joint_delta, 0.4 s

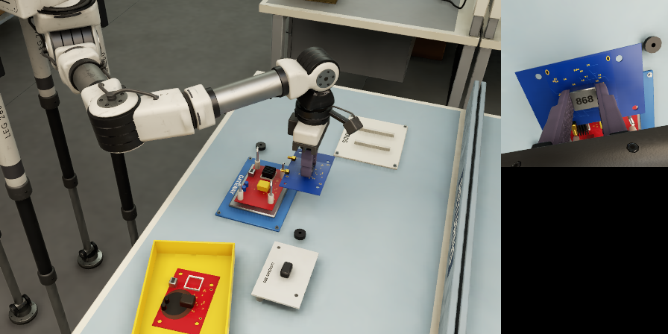R joints 33 93 -83 90 -87 97 41, 783 116 98, 0 0 -100, 28 -96 0, 27. Torso joints 630. Base. Camera 1214 -689 837, -45 63 -63, 81 59 1

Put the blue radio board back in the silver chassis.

R607501523680534508577493 B500500500
